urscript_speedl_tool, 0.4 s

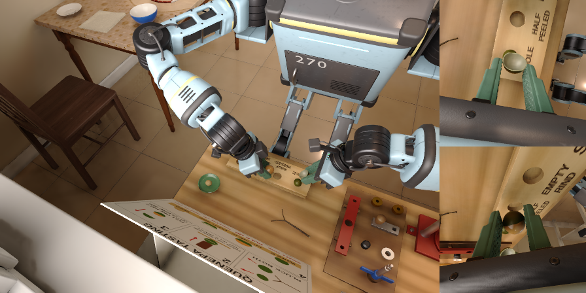R 76 682 420, 49 87 2, -4 0 100, 28. L 189 666 387, -42 88 22, 46 0 89, 27. Base. Camera 743, -7 80 60, 100 8 0

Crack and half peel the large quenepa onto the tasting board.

speedl(in_tool([-0.021, 0.002, 0.035, 0.00, 0.00, 0.00]), a=5) # right
rq_move(195) # right
speedl(in_tool([0.000, 0.000, 0.000, 0.00, 0.00, 0.00]), a=5) # left
rq_move(207) # left
set_base([0.000, 0.000, 0.000])
